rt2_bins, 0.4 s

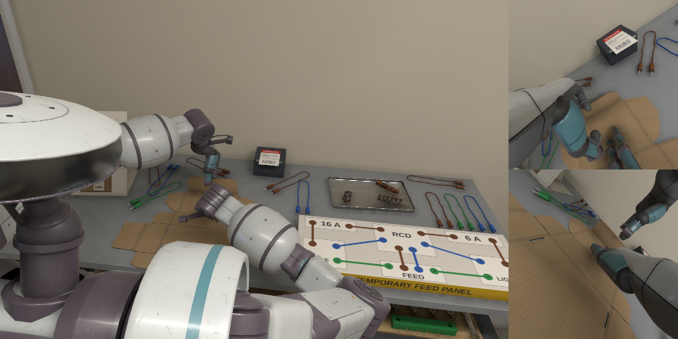R 758 -64 853, 11 -13 -99, 96 28 7, 28, tips 73 128 91, 38 170 126, 7 181 134. L 910 -12 941, -22 -2 -98, -97 -4 22, 30, tips 24 -23 136, 24 -93 137, 8 -54 93. Base. Camera -223 -279 1711, 85 9 -53, 12 -99 3

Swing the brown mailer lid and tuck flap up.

0 115 91 175 134 129 129 182 128 128 128 127 134 122 128 134 122 146 109 139 128 128 128 189 128 128 128 128 128 128 128 128 128 128 128 128
